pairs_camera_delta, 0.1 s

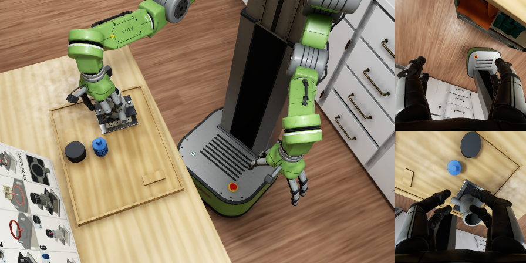R -270 -67 1143, -5 53 85, -79 -54 30, 35, tips 18 -25 146, 18 26 146, -18 27 146, -18 -26 146. L 214 129 1078, -5 53 84, -73 -59 33, 126, tips 18 74 147, 18 -74 147, -18 -74 147, -18 74 147. Base. Camera 1114, 5 -53 -84

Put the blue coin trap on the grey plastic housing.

R: position x=-7 y=+46 z=+11 rotation rx=-0.6 ry=-0.3 rz=+0.1 grip=-10 thumb thumb_x=+0 thumb_y=+3 thumb_z=+0 index index_x=+0 index_y=-2 index_z=+0 middle middle_x=+0 middle_y=-2 middle_z=+0 ring ring_x=+0 ring_y=+3 ring_z=+0 | L: position x=+0 y=+0 z=+0 rotation rx=+0.1 ry=+0.0 rz=+0.0 | base forward=+0 left=+0 turn_left=+0.0
